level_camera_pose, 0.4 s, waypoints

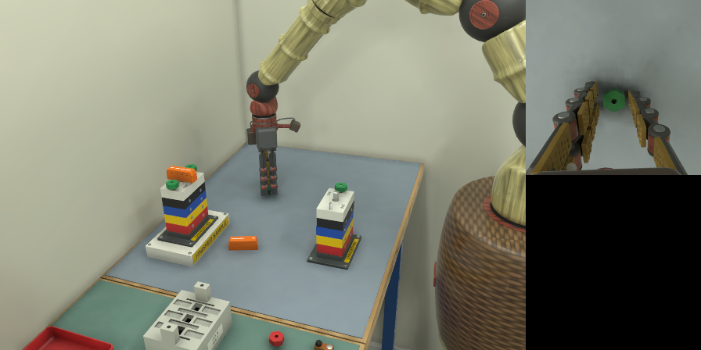R -20 676 1286, 0 100 0, -12 0 99, 36. Camera 705, -2 45 89, 100 5 0
R495669571500600500488500599036

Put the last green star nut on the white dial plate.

R495670572500600500488500599019
